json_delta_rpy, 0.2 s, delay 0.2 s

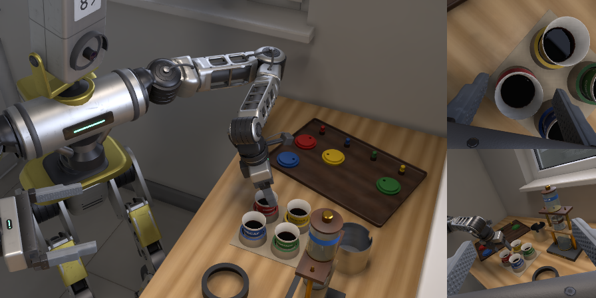R 434 -141 389, 23 97 -7, 96 -24 -14, 110. L 335 351 89, 17 28 -95, 86 -51 0, 74. Base. Camera 1036 -279 1025, -62 43 -65, 57 82 0

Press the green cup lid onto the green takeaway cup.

{"left": {"position": {"x": 15.1, "y": 42.3, "z": 0.7}, "rotation": {"roll": 0.3, "pitch": -0.2, "yaw": -1.4}, "grip": 0.60}}
